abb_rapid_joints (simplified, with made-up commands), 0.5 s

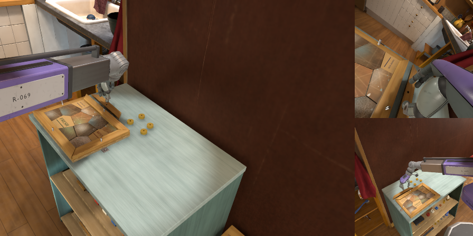R joints -36 78 162 35 -62 -71, 537 475 80, -1 -1 -100, -8 100 -1, 39, tips 15 21 122, 24 74 123, 6 74 123, -8 32 78, -18 32 70. Torso joints 696. Base. Camera 252 -518 719, 46 67 -58, 86 -50 10
MoveAbsJ [-35.5,78.0,161.6,35.4,-62.3,-71.3], v10, fine, tool0;
g_MoveTo 38.7;
Set_thumb [15.1,20.5,122.3];
Set_index [23.8,74.1,123.4];
Set_middle [5.8,74.3,122.9];
Set_ring [-8.5,31.6,78.5];
Set_little [-18.2,32.2,70.1];
Set_torso [695.9];
Set_base [0.0,0.0,0.0];

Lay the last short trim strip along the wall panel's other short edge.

MoveAbsJ [-43.8,77.3,127.3,-1.2,-40.5,1.7], v300, fine, tool0;
g_MoveTo 38.6;
Set_thumb [15.0,20.7,122.3];
Set_index [23.8,74.0,123.4];
Set_middle [5.8,74.4,122.9];
Set_ring [-8.4,31.6,78.3];
Set_little [-18.0,32.4,70.5];
